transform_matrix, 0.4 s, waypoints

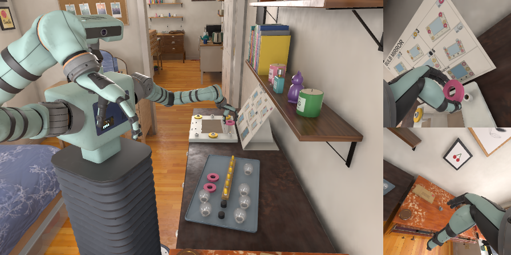R 453 -330 494, 0 0 -100, 100 0 0, 81, tips 13 -10 103, 18 89 104, 3 90 105. L 359 579 120, 0 0 -100, -69 -72 0, 46, tips 12 -8 104, 17 -67 105, 3 -66 105. Base. Camera 810 -661 713, -44 79 -43, 88 48 -2
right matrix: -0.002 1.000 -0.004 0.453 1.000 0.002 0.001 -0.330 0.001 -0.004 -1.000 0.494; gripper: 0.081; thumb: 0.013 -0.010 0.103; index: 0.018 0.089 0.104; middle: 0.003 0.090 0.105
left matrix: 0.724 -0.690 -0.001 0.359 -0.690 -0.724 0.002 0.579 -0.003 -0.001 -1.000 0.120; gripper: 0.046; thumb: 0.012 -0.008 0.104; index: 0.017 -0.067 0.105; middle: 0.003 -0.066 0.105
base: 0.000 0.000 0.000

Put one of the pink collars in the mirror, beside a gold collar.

right matrix: -0.002 1.000 -0.004 0.453 1.000 0.002 0.002 -0.330 0.002 -0.004 -1.000 0.494
left matrix: 0.724 -0.690 -0.001 0.360 -0.690 -0.724 0.002 0.582 -0.003 -0.001 -1.000 0.075; gripper: 0.032; thumb: 0.013 -0.026 0.102; index: 0.017 -0.056 0.104; middle: 0.003 -0.060 0.104
